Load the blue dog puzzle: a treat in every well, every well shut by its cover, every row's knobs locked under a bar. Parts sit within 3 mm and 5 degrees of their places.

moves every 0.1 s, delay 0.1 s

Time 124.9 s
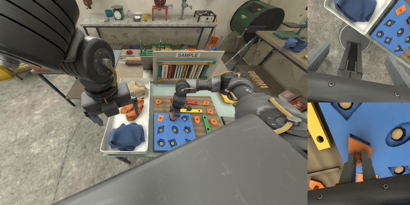C554 R535677343500600500496500400013e591586338 L467579289500600500593500538110e407494282

R499518500
R500515500
R501511500
R500509499
R500506499
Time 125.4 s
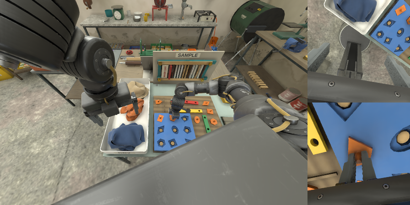C554 R535684343500600500497500400013e590589337 L467579289500600500593500538110e407494282

R500504499500500500510
R500501500500500500507
hold
hold
R500498500
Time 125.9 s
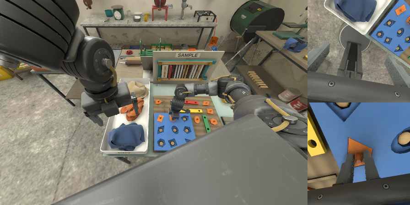C554 R535686343500600500497500400020e590590337 L467579290500600500593500538110e407494282

R501488500
R504478502500499500506
R516475509500494500500
R532481516500489500500
R547489523500484500500
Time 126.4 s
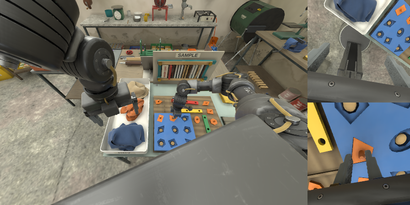C554 R539678346500600500502500400026e593586337 L467579290500600500593500538110e407494282

R556496527499482500500
R559500530500480500500
R559500530500480500500
R559500530500480500500e524482489
R559499530500480500500
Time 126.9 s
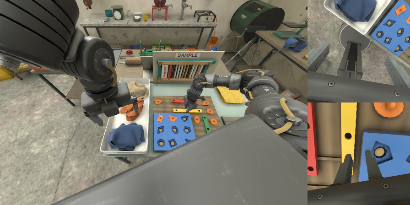C554 R566677359500600500533500405026e609578331 L467579289500600500593500538110e407494282

R560499530501479500500
R559500529501479500500
R560500530500479500500
R558500530500480500500
R557501530501480499500
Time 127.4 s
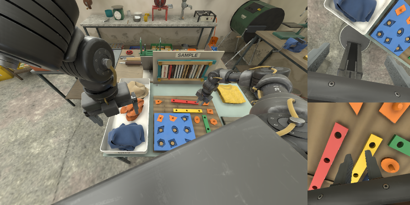C554 R595677374499600499563500422026e615572328 L467579290500600500593500538110e407494282

R555503528501481499500
R545507522500484499500
R531510516500489500500
R515508508500494500500
hold
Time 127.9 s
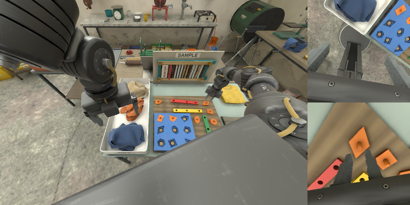C554 R617680384499600499580500441026e608575333 L467579289500600500593500538110e407494282

hold
R500499499501500499500
hold
R500500500
hold
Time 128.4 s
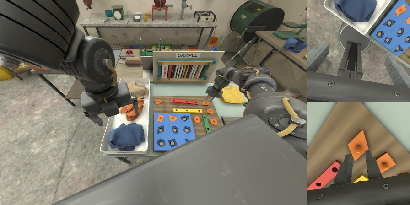C554 R618680385500600500581500441026e607576333 L467579290500600500593500538110e407494282

R499505500
R500513500
R500521500
R500524500
R499521500
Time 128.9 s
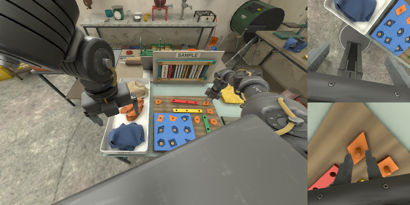C554 R618686385500600500581500442026e603580334 L467579290500600500593500538110e407494282

R500514500
R500507500500500500483
hold
hold
hold
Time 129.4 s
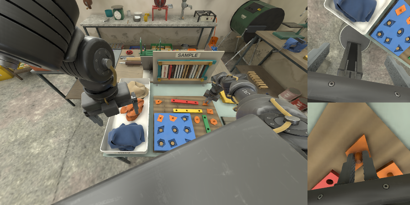C554 R618691385500600500581500442014e595588335 L467579290500600500593500538110e407494282

hold
hold
R500494500
R500483500
R494471496
R483462489500499500500
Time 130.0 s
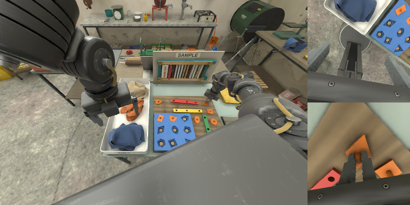C554 R618687384500600500581500441013e599585335 L467579289500600500593500538110e407494282

R470461481500497500500
R455472472500495501500
R443486465499493501500
R437496462499493501500
R435499463499493500500
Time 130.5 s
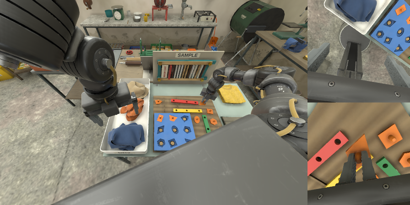C554 R599674373500600500585500447013e617571327 L467579290500600500593500538110e407494282

R436502462499494500500
R437501462499494501500
R438501461499494501500
R438500461500493501500e477510515
R438500462500493500500e469510520
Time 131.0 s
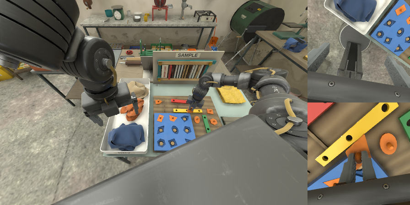C554 R568674355500600500590500457013e615574328 L467579290500600500593500538110e407494282

R438500463500493500500e463512522
R437500463499493500500
R438500462499494500500
R437500462499494500500e441514523
R438500462500494500500e432505525
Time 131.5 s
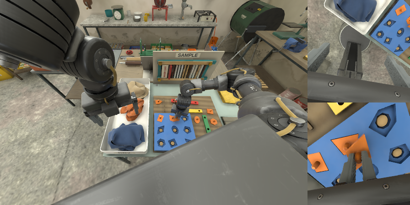C554 R538674336500600500594500467013e596581338 L467579289500600500593500538110e407494282

R438501463500493500500e424498524
R444503466500494500500e429503515
R458507474500495500500e446509505
R474509483e467511499
R488507492
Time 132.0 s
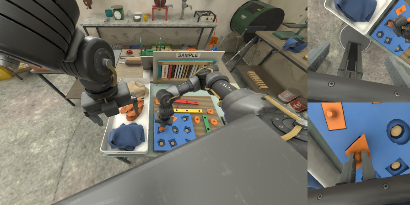C554 R513676321500600500597500476013e564583347 L467579290500600500593500538110e408494282

hold
hold
hold
R500507500
R500514500
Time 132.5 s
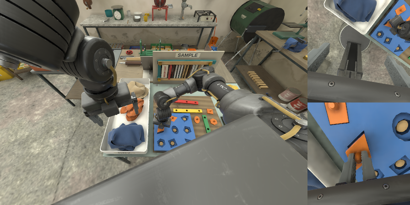C554 R510677320500600500597500476013e560585346 L467579289500600500593500538110e407494282

R501516499
R501514500
R501511500
R500509500
R499506500
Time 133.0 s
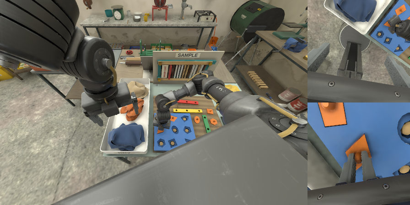C554 R510684320500600500597500476013e560590344 L467579289500600500593500538110e407494282

R499504500500500500510
R500502500500500500507
hold
hold
R500498500
R500488500
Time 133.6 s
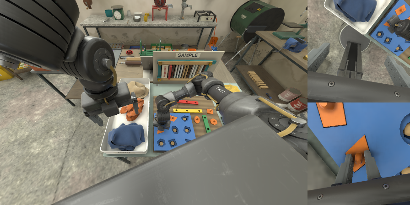C554 R510686320500600500597500476023e560591344 L467579289500600500593500538110e407494282

R500477504500500500504
R499475517501498500500
R498481534502496499500
R498490552504493499500
R497497563504491499500
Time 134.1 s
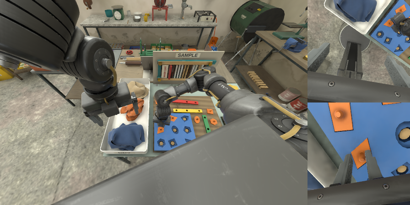C554 R510677326500600502598500479026e561584347 L467579290500600500593500538110e407494282

R497500570505491499500e500483506
R497500571505491499500e495484506
R497499571506491500500e493486505
R497500571506491500500
R497501570506491500500
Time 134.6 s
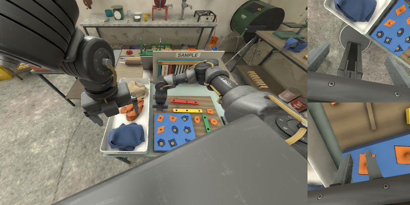C554 R509677359501600509600500494026e560577349 L467579289500600500593500538110e407494282

R497503567505491500500
R498506553504493500500
R498509538504495500500
R498508518
hold
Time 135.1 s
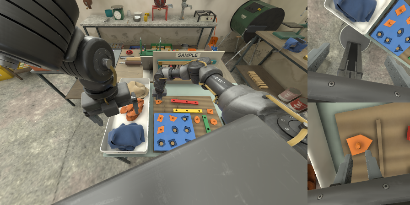C554 R508679387499599516600500506026e552576349 L467579289500600500593500538110e407494282

hold
R501500499
hold
hold
R500509500
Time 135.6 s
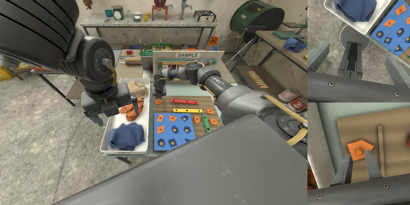C554 R507680389499598517600500507026e550577349 L467579290500600500593500538110e407494282

R500518499500500501500
R500525499
R500523500
R500517500
R500511499500500500483
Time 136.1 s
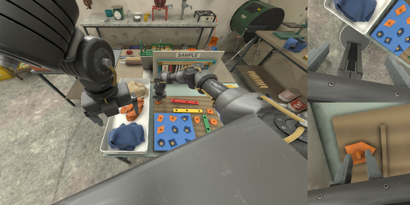C554 R507688389498599517600500507026e548582347 L467579290500600500593500538110e407494282

R499505500
hold
hold
R501498499
R503488498500499500496
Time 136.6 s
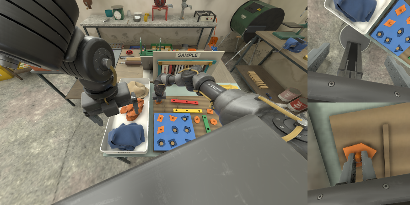C554 R507691389498599517600500507013e546585346 L467579290500600500593500538110e407494282

R507476494500498500500
R520467484500496500500
R534466471500494500500e558469508
R545476462500491500500
R550489457499490500500
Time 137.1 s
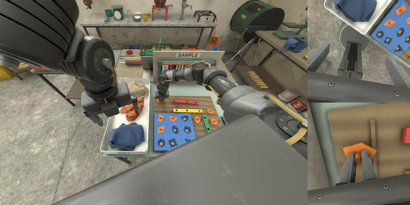C554 R515680383498598518599500512013e562576349 L467579289500600500593500538110e407494282

R552499456499489500500
R551501457499489500500
R551501456499489500500
R550500456499490500500
R551500455500490500500
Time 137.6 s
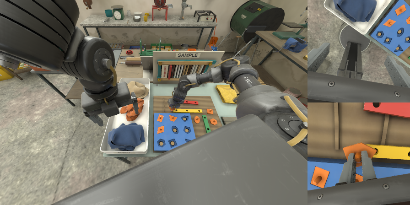C554 R539677362495598517595500530013e591571343 L467579289500600500593500538110e407494282

R548500458500490500500e550492472
R538500466500492500500
R526500477499495500500
R513500488
R505500496500499500500
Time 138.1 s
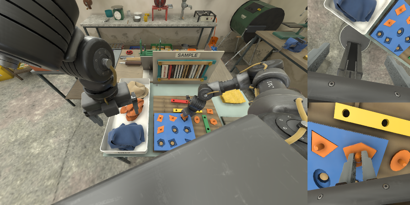C554 R559677345492598516590500543013e612568332 L467579290500600500593500538110e407494282

hold
hold
hold
R500507500
R499514500
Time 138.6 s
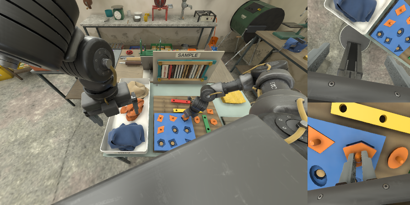C554 R560677343492598516590500544013e614568330 L467579290500600500593500538110e407494282

R499517500
R499515500
R500511500
R500509500
R500506501
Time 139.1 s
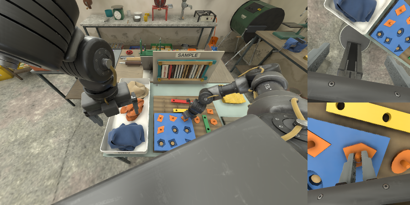C554 R560684343492599515590500544013e612572331 L467579289500600500593500538110e407494282

R500504500500500500510
R500502500500500500507
hold
hold
R500498500
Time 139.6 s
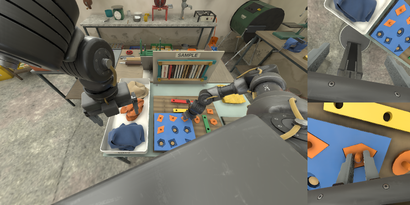C554 R560686344492598515590500544020e612573331 L467579290500600500593500538110e407494282

R501488500
R504477500499501499506
R518475500497504498500
R534481500494507497500
R550491500491511497500e523482484
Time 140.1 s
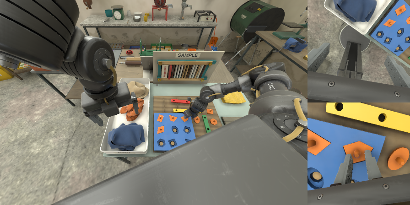C554 R561680344493599515590500543025e615569330 L467579289500600500593500538110e407494282

R556499500490513496500e519487485
R548507500491511497500e513493489
R534510500494508498500
R517508500497504499500
hold
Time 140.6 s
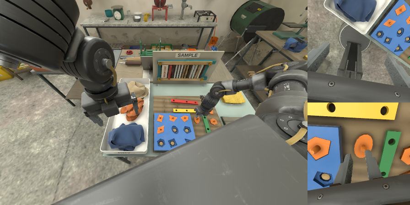C554 R585679344499600501597501526026e622564323 L467579289500600500593500538110e407494282

hold
hold
hold
R500509499
R499518499
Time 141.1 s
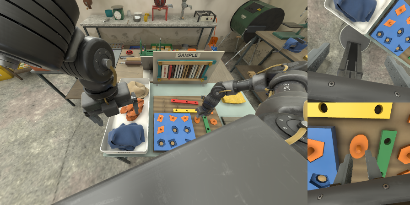C554 R587680344500600500597500524026e623564323 L467579290500600500593500538110e407494282

R499524499
R499523500
R500517500
R500511499500500500483
R500505499
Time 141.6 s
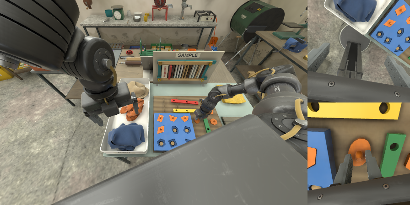C554 R586690343500600500597500525026e619570325 L467579289500600500593500538110e407494282

hold
hold
hold
hold
R500497500
R500487500
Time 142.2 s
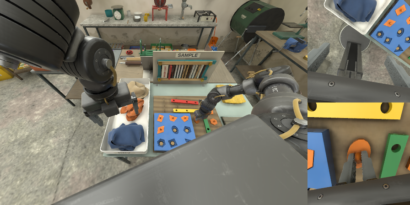C554 R586691343500600500597500525013e619571326 L467579289500600500593500538110e407494282

R498475499500499500500
R487464494500496500500
R473459487500491500500
R456468479500485499500e488490514
R443483473499480499500e473501526
